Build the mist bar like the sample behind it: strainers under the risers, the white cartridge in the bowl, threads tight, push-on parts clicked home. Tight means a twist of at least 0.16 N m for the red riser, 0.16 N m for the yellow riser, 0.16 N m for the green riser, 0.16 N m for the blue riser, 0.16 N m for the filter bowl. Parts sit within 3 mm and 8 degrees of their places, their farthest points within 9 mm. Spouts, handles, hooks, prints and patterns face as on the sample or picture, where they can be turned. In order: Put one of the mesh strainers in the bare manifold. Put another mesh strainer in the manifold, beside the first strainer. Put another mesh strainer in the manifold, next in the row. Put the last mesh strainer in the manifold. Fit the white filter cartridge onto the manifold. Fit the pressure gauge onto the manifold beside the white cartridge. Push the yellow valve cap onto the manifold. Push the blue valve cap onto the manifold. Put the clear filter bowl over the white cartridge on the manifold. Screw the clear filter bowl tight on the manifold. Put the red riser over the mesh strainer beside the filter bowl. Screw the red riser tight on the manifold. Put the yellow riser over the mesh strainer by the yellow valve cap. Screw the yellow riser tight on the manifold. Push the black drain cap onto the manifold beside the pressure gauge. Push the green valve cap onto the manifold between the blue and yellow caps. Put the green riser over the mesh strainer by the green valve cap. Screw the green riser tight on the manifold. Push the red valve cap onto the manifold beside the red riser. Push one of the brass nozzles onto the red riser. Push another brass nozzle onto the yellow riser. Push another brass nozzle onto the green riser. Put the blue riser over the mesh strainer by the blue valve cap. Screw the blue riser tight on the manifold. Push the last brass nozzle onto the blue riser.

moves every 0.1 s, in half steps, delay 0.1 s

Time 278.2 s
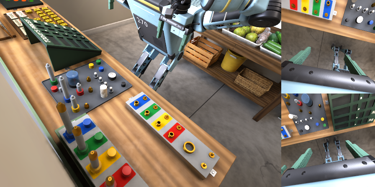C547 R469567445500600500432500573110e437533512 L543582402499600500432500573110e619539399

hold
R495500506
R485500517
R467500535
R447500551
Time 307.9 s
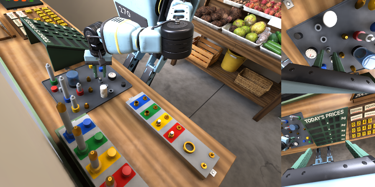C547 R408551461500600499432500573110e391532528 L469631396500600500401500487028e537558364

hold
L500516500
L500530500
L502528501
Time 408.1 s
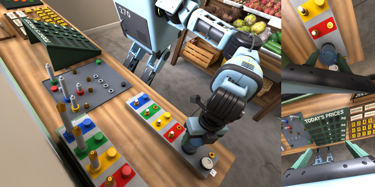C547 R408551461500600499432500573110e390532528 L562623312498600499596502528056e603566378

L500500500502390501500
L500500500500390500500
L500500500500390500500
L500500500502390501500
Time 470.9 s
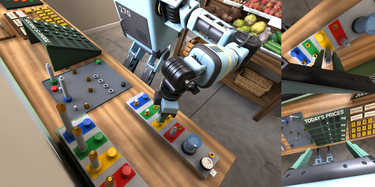C547 R408551461500600499432500573110e391532528 L536621335499600500503500400027e601566377

hold
L500500500500502500483
hold
hold
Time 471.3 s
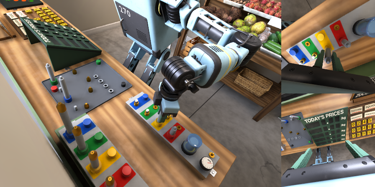C547 R408551461500600499432500573110e391532528 L536621335499600500503500400019e601566377

hold
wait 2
L500500500500528500500
L500500500502560501500
L500500500502586501500
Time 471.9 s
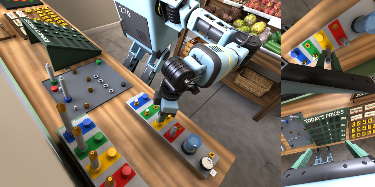C547 R408551461500600499432500573110e391532528 L536621335499600500482500402018e601566377

L500500500500602500500
L500500500500608500500
L500500500501610498500
L500500500501610498500
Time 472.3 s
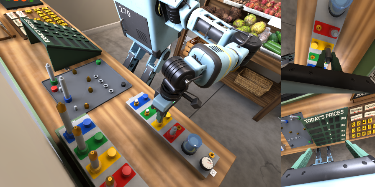C547 R408551461500600499432500573110e391532528 L536621335499600500418499442018e601566377

L500500500500610500500
L500500500501610498500
L500500500501610498500
L500500500500610500500
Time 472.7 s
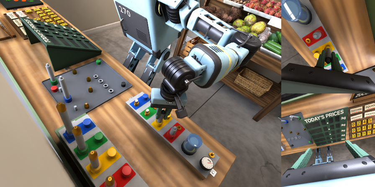C547 R408551461500600499432500573110e391532528 L536621335499600500402499519018e601567377

L500500500500610500500
L500500500501610498500
L498500499501610498500
L498500499500610500500
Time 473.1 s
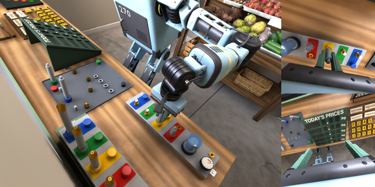C547 R408551461500600499432500573110e391532528 L536621335499600500446500584018e601567377

L500500500500610500500
L500500500501610498500
L500500500500610500500
L498500499500610500500
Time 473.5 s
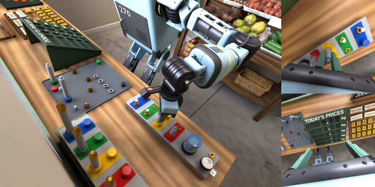C547 R408551461500600499432500573110e391532528 L536621335499600500514500599018e601567377

L498500499500610500500
L500500500500610500500
L500500500500610500500
L500500500500610500500e499494497
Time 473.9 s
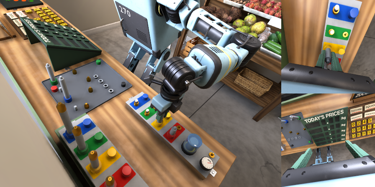C547 R408551461500600499432500573110e391532528 L536621335499600500582501558018e601567377

L500500500500610500500
L500500500500610500500
L500500500500608500500
L500500500500594500500
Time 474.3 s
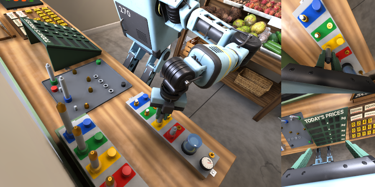C547 R408551461500600499432500573110e391532528 L536621335499600500596501471018e601566377

L500500500500576500510
L500500500500544500509
L500500500500516500500
hold
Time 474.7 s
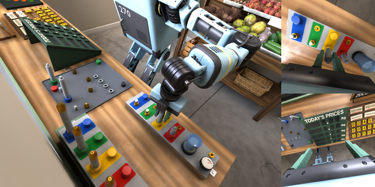C547 R408551461500600499432500573110e391532528 L536621335499600500579501439027e601567377

L500500500500494500500
L500500500500470500500
L500500500500442500500
L500500500500416500500
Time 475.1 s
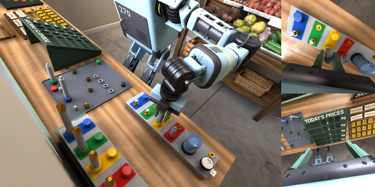C547 R408551461500600499432500573110e391532528 L536621335499600500590501457027e601567377

L500500500500398500500
L500500500500392500500
L500500500500390500500
L500500500500390500500
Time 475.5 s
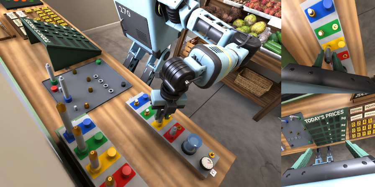C547 R408551461500600499432500573110e391532528 L536621335499600500594501533027e601567377

L500500500500390500500
L500500500500390500500
L500500500500390500500
L500500500501390498500
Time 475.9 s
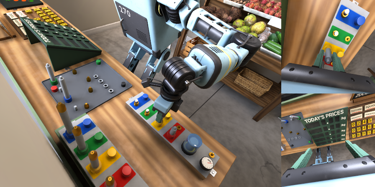C547 R408551461500600499432500573110e391532528 L536621335499600500541501591027e601567377

L500500500501390498500
L500500500500390500500
L500500500500390500500
L500498500500390500500e501492498
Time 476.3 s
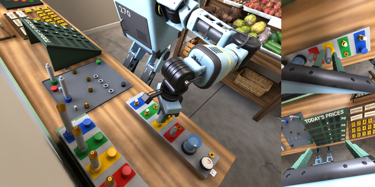C547 R408551461500600499432500573110e391532528 L536621335499600500462499593027e601567377

L500500500500390500500
L500498500498390499500
L500502500500390500500
L500500500500390500500
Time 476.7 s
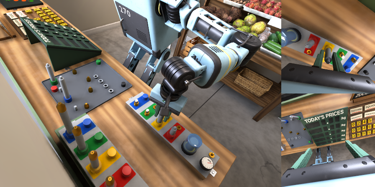C547 R408551461500600499432500573110e391532528 L536621335499600500407499536027e601566377

L500500500500390500500
L500500500500390500500
L500500500500390500500
L500500500500390500500
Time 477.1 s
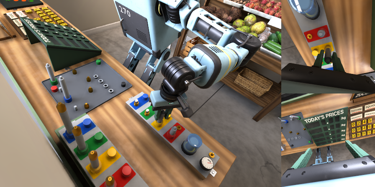C547 R408551461500600499432500573110e391532528 L536621335499600500406499466027e601567377

L500500500500390500500
L500500500500390500500
L500500500500394500500
L500500500498406499500
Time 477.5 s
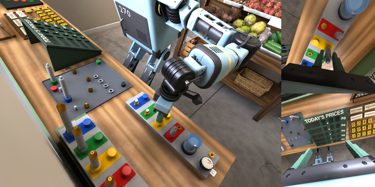C547 R408551461500600499432500573110e391532528 L536621335499600500459500409027e601567377

L500500500498424499500
L500500500500456500500
hold
hold
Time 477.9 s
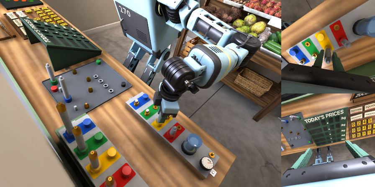C547 R408551461500600499432500573110e391532528 L536621335499600500504500400027e601567377

L500500500500500500483
hold
hold
hold
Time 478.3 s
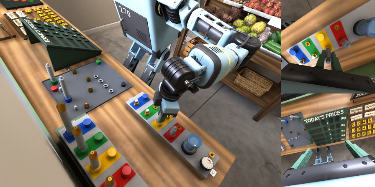C547 R408551461500600499432500573110e391532528 L536621335499600500504500400018e601567377

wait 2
L500500500500530500500
L500500500500562500500
L500500500500588500500
L500500500500602500500
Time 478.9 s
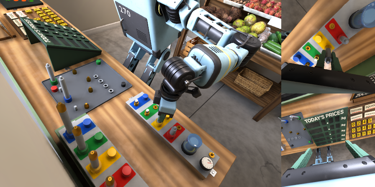C547 R408551461500600499432500573110e391532528 L536621335499600500465500406018e601567377

L500500500500608500500
L500500500500610500500
L500500500500610500500
L500500500500610500500
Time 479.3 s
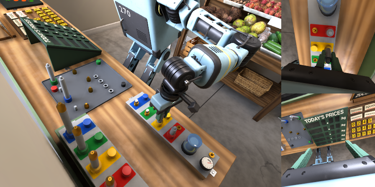C547 R408551461500600499432500573110e391532528 L536621335499600500413499451018e601567377

L500500500500610500500
L500500500500610500500
L500500500500610500500e499494497
L500500500501610498500
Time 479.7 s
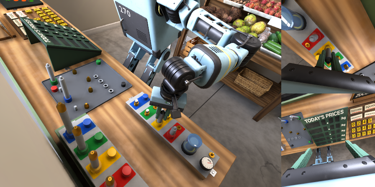C547 R408551461500600499432500573110e391532528 L536621335499600500404499529018e601567377

L500500500501610498500
L500500500500610500500
L500500500501610498500
L500500500501610498500
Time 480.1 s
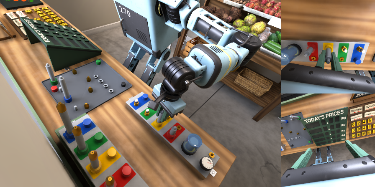C547 R408551461500600499432500573110e391532528 L536621335499600500465500594018e601566377

L500500500500610500500
L500500500500610500500
L500500500501610498500
L500500500501610498500
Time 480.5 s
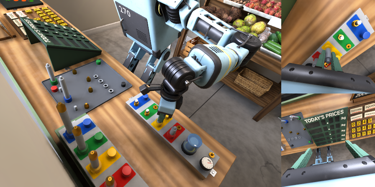C547 R408551461500600499432500573110e391532528 L536621335499600500544501590018e601567377

L500500500500610500500
L500500500500610500500
L500500500500610500500
L500500500500610500500
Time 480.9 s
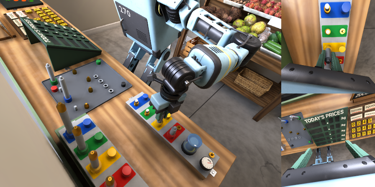C547 R408551461500600499432500573110e391532528 L536621335499600500595501530018e601567377

L500500500500610500500
L500500500500608500500
L500500500500594500500
L500500500500576500510
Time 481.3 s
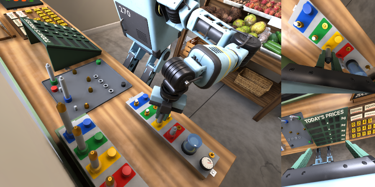C547 R408551461500600499432500573110e391532528 L536621335499600500590501456018e601567377

L500500500500544500509
L500500500500516500500
hold
L500500500500494500500
